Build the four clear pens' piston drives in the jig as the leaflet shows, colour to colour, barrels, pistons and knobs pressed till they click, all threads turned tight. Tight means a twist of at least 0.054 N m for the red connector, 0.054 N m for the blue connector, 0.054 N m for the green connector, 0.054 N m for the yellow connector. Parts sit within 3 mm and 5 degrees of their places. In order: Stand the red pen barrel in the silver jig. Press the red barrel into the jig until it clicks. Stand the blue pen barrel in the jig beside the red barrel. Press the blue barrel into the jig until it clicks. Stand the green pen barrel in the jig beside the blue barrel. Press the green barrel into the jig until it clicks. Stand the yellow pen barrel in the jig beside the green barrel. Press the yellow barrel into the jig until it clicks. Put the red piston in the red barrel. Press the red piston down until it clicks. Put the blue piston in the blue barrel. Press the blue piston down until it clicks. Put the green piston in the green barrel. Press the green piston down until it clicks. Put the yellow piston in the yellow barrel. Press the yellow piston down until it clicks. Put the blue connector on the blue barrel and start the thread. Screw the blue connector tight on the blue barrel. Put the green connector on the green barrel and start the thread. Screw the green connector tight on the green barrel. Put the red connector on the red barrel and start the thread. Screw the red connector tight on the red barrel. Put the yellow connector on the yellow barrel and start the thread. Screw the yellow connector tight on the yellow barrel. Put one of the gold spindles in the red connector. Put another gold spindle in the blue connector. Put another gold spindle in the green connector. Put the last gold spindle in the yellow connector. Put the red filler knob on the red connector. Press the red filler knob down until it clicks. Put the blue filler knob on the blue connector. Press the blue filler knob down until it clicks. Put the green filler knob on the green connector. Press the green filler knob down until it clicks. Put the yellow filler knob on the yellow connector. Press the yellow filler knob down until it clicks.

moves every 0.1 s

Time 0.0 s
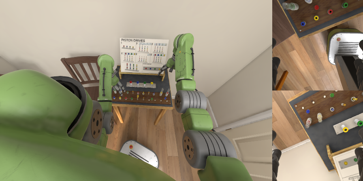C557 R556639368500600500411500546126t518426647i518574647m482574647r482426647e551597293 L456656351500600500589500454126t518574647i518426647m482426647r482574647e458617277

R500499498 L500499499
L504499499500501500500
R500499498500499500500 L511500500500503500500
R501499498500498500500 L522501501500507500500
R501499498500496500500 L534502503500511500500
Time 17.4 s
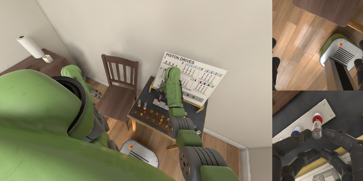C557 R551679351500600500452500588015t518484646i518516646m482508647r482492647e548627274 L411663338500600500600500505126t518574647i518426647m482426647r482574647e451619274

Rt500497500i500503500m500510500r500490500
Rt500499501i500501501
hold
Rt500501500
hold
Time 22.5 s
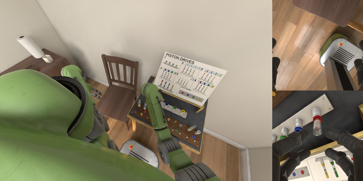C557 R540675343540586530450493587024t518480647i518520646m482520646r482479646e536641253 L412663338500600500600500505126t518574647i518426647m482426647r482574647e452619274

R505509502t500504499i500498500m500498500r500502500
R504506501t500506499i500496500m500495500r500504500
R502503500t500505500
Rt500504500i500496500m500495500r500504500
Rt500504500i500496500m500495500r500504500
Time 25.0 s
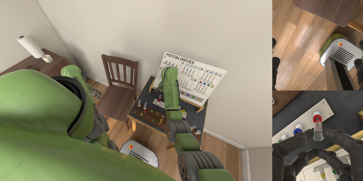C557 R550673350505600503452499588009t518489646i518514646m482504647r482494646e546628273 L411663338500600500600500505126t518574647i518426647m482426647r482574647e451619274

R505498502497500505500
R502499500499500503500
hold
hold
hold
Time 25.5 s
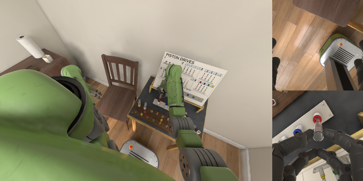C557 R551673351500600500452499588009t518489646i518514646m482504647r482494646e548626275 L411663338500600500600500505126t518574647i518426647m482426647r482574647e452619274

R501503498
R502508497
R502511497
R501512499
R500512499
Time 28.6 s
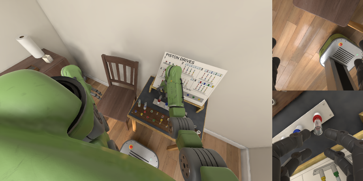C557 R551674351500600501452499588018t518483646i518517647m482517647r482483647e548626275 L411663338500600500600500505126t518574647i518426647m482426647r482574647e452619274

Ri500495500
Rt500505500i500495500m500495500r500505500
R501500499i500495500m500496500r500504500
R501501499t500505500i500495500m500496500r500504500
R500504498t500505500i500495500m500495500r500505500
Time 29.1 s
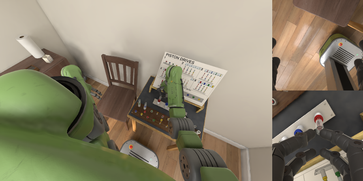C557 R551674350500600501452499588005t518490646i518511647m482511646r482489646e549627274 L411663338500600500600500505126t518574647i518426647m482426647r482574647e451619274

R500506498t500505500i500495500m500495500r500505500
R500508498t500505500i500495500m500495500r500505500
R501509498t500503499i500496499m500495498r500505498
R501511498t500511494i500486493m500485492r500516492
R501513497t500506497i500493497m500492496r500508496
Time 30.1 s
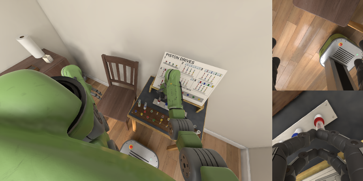C557 R552681351499600501452499588000t518493647i518504644m482506646r482494646e549628274 L412663338500600500600500505126t518574647i518426647m482426647r482574647e452619275

R501513496
R501514495i500494498m500491496r500509496
R502516494t500509496i500493498m500490495r500510495
Ri500491498m500489495r500511495
Rt500510495i500490497m500487494r500513494
Rt500511495i500489496m500486493r500514493
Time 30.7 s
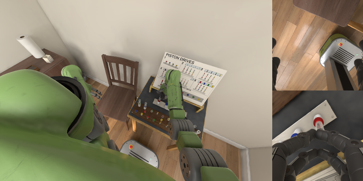C557 R552682351499600502452498588000t518493647i518504643m482506646r482494646e550628274 L412663339500600500600500505126t518574647i518426647m482426647r482574647e452619275

R501515495t500512494i500488495m500485492r500515492
R501514495t500513494i500487495m500484492r500516492
R501508496t500514493i500486494m500483491r500517491
R500502497t500515493i500484493m500482490r500518490
R500496499i500483492m500480489r500520489
R499490500499500499500t500512494i500486493m500485492r500515492
R498485499t500503499i500495498m500495498r500505498
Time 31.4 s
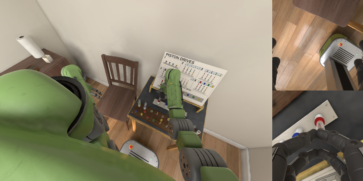C557 R551680350499600500452500588000t518496645i518504645m482505645r482495646e548627273 L411663338500600500600500505126t518574647i518426647m482426647r482574647e451619274

R495483497t500496501i500502499m500502500r500498500
R485484492t500490501i500509501m500508501r500492501
R474485487t500486500i500515501m500513500r500487500
R463489483m500512501r500488501
R457494480t500493500
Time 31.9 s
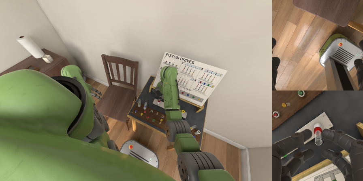C557 R541672346500600500452500588018t518482646i518516646m482516646r482484646e544629271 L411663338500600500600500505126t518574647i518426647m482426647r482574647e451619274

R457499480i500504501
R461503482
R469506485r500499500
R476508488
R485509492
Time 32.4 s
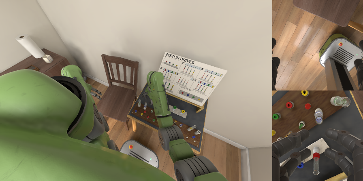C557 R522674337500600500452500588024t518480646i518520647m482519647r482480647e537633265 L412663338500600500600500505126t518574647i518426647m482426647r482574647e452619274

R492509496
R496507497
R499504498
hold
R501500499
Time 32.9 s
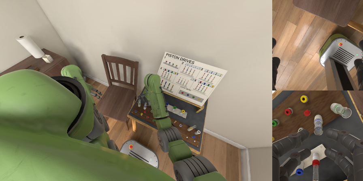C557 R519678336500600500452500588024t518480646i518520647m482519647r482480647e536634263 L412663338500600500600500505126t518574647i518426647m482426647r482574647e452619274

hold
hold
R501501500
R502503502
R502508501
R501513499
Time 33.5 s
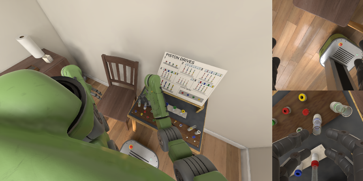C557 R520680337500600500452500588024t518480646i518520647m482519647r482480647e536634264 L412663338500600500600500505126t518574647i518426647m482426647r482574647e452619274

R500512498
R500507498t500502500i500497500m500497500r500503500
R500504499t500504500i500495500m500495500r500506500
R501503499t500504500i500495500m500495500
R501501499t500504500i500495500m500494500r500506500
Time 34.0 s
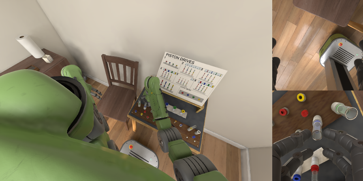C557 R520684337500600500452500588016t518484646i518516647m482515647r482485647e536635263 L412663338500600500600500505126t518574647i518426647m482426647r482574647e452619274

Rt500504500i500495500m500494500r500506500
Rt500504500i500495500m500494500r500506500
Rt500499500i500499500m500494500r500506500
Rt500499500m500494500r500506500
Rt500501500i500497499m500497500r500503500
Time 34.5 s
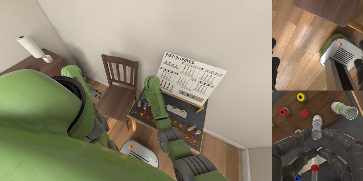C557 R520684337500600500452500588014t518484647i518514647m482507647r482493647e536635263 L412663338500600500600500505126t518574647i518426647m482426647r482574647e452619274

Rt500507498i500492497m500495497r500506497
Rt500509497i500488495m500492495r500508495
Rt500506497i500490496m500494496r500506496
Rt500506498i500490496m500493497r500506497
R500498499i500490497
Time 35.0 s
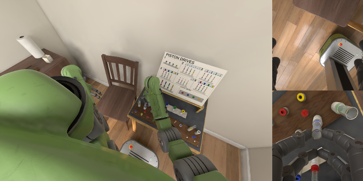C557 R520684337500600500452500588010t518486646i518513647m482506646r482494646e536635263 L412663338500600500600500505126t518574647i518426647m482426647r482574647e452619274

R500493499
R500486499
R500476498
R501467499
R502468499t500508497i500490496m500493497r500507497
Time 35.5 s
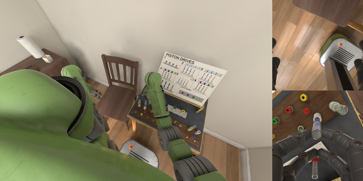C557 R520673337500600500452500588010t518486647i518512647m482506646r482494646e536633264 L412663338500600500600500505126t518574647i518426647m482426647r482574647e452619274

R506473500t500509497i500488495m500491496r500509496
R518481501t500510496i500486494m500490495r500511495
R531486502
R543491503
R551494505
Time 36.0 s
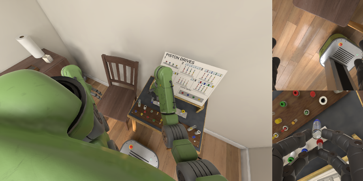C557 R535665339500600500452500588009t518486647i518512647m482506645r482494646e541629267 L412663338500600500600500505126t518574647i518426647m482426647r482574647e452619274

R553499505
R552502505
R548506504t500510496i500485494m500488495r500512495
R543507504
R535509503t500511495i500484493m500488494r500513494
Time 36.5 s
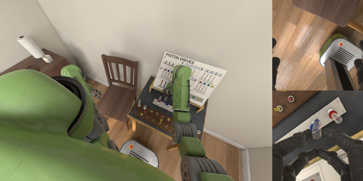C557 R560667342499600499452500588009t518487647i518512647m482506646r482494646e551628269 L411663338500600500600500505126t518574647i518426647m482426647r482574647e451619274

R526511502i500483492m500487493
R516511500t500512495i500482492m500486493r500514493
R509510499
R504507499
R501504499
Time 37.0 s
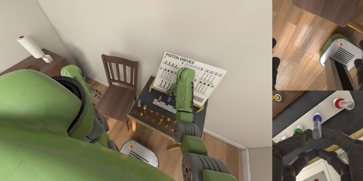C557 R566673343500600500452500588009t518487646i518512647m482505645r482494646e555629269 L411663338500600500600500505126t518574647i518426647m482426647r482574647e451619274

hold
R500500498
hold
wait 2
R502503500
R503508501
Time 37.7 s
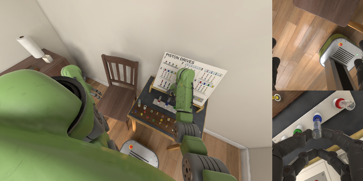C557 R566674343500600500452500588009t518487646i518512647m482505645r482494646e555629269 L411663338500600500600500505126t518574647i518426647m482426647r482574647e451619274

R502511501
R501512499
R500511498
R500510498
R500508497
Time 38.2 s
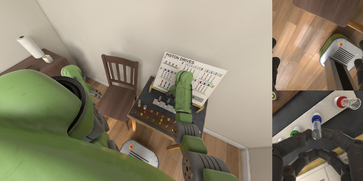C557 R567679344500600500452500588009t518487646i518512647m482505645r482494646e555630269 L411663338500600500600500505126t518574647i518426647m482426647r482574647e451619274

R500508496
R500505497
hold
hold
R501502498t500506498i500491497m500493497r500508497
R501500499t500501500i500499500m500499500r500501500
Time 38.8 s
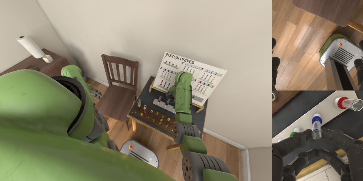C557 R567680344500600500452500588009t518487646i518512646m482505646r482494646e555631269 L412663338500600500600500505126t518574647i518426647m482426647r482574647e452619275

R501499499t500499500i500501500m500501500r500499500
R500498499t500498500i500501500m500501500r500498500
R500494498t500498499i500502499m500502499r500498499
R499489498t500497500i500502500m500503500r500497500
R499487498t500495500i500506500m500510500r500490500
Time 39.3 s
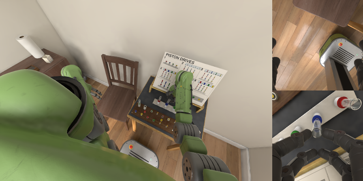C557 R567678343500600500452500588015t518484646i518515646m482508646r482492646e555630269 L411663338500600500600500505126t518574647i518426647m482426647r482574647e451619274

R499487497t500503500i500497500m500499501r500501501
R500491496t500505500i500495500r500504501
R502495495t500505500i500495500m500496501r500504501
Rt500505500i500495500m500495500r500506500
Rt500505500i500495500m500495500r500505499
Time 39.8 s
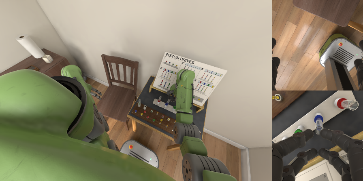C557 R567674342500600500452500588009t518487647i518512647m482508647r482492647e555630268 L411663338500600500600500505126t518574647i518426647m482426647r482574647e451619274

Rt500505500i500495500
R500501499t500505500i500494500
R500503499t500505500
R500506498t500504498i500493497m500491496r500509496
R501508498t500517491i500475486m500473485r500527485
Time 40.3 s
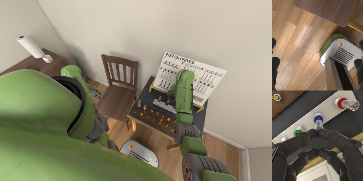C557 R567675342500600500452500588000t518493647i518506647m482506648r482493647e555630268 L411663338500600500600500505126t518574647i518426647m482426647r482574647e451619274

R501510498t500521488i500470481m500468480r500532480
R501511498t500515492i500477487m500472484r500528484
R501514497t500515492i500476485m500471483r500528483
R501516496i500475485m500470482r500529482
R501517496t500509496i500480489m500476487r500524487
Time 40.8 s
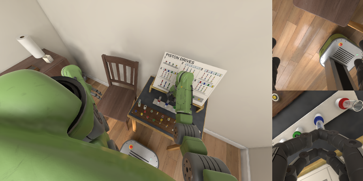C557 R567679343500600500452500588000t519498643i518505646m482505647r482495647e555631269 L412663338500600500600500505126t518574647i518426647m482426647r482574647e452619275

R500514497t500505499i500486493m500482492r500518492
R500513496t500501501i500492497m500489496r500511496
R500513496m500489495
R500516496
R500518496
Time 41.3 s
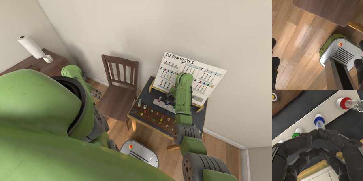C557 R568681343499600501452499588000t519498643i518505646m482505648r482494648e555632269 L412663339500600501600500505126t518574647i518426647m482426647r482574647e452619276

R500519496
hold
hold
R500512497
R499505498
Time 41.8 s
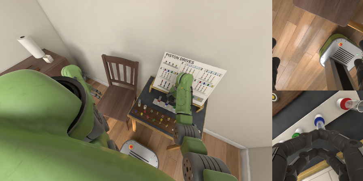C557 R568681343499600501452499588000t519498643i518505646m482505648r482494648e556632269 L412663339500600501600500505126t518574647i518426647m482426647r482574647e452619276

R499499500
R498493500
R497489499t500497500i500499498m500495496r500506496
R494486499501498499500t500491500i500508499m500506498r500495498
R482485499501496499500t500486501i500514500m500514499r500487499
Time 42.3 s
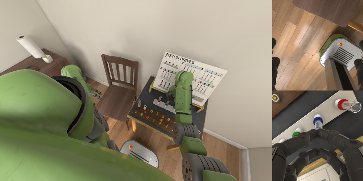C557 R566678342500600500452500588000t519494646i518506646m482506647r482494647e554631267 L411663338500600500600500505126t518574647i518426647m482426647r482574647e451619274

R469486499500495500500t500487502i500514501r500486500
R457490500500493500500t500492501i500510501
R450492502500492500500m500505500r500495500
R447495501500491500500
R447497501500491501500
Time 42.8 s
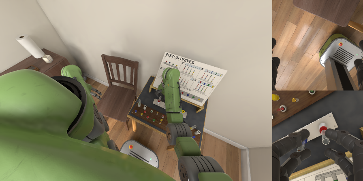C557 R543672343501600500440500580023t519480647i518520647m482520646r482480647e545630268 L411663338500600500600500505126t518574647i518426647m482426647r482574647e451619274

R447500501500490501500
R447501501500490500500
R450503500500491500500
R455504500500492501500
R464506500501493501500
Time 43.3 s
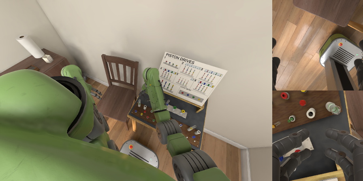C557 R516673344501600499427501569024t519480647i518520647m482520646r482480646e533627271 L412663338500600500600500505126t518574647i518426647m482426647r482574647e452619274

R472506500501494501500
R481507499500495501500
R489507499
R495506499
R499504499501499500500
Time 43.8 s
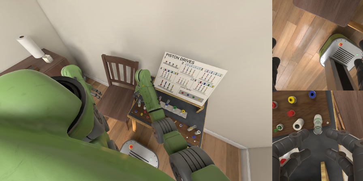C557 R506677344500600500423501563024t519480647i518520647m482520646r482480646e529627272 L412663338500600500600500505126t518574647i518426647m482426647r482574647e452619274

hold
hold
hold
R501508500
R502515501
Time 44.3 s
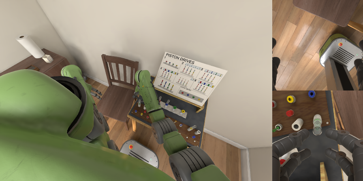C557 R506679345500600500422500563024t519480647i518520647m482520646r482480646e529627272 L412663338500600500600500505126t518574647i518426647m482426647r482574647e452619274

R501513500
R501507499t500503500i500497500m500498500r500502500
R500504498t500505500i500495500m500495500r500505500
R501503498t500505500i500495500
Rt500505500i500495500m500495500r500505500
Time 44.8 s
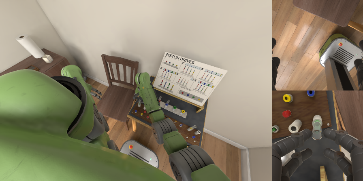C557 R506684345500600500422500563016t519484647i518516647m482517646r482484647e529628271 L412663338500600500600500505126t518574647i518426647m482426647r482574647e452619274

Rt500505500i500495500m500495500r500505500
Rt500505500i500494500m500495500r500505500
Rt500500499i500499499m500495500r500505500
Rm500495500r500505500
Rm500495500r500505500
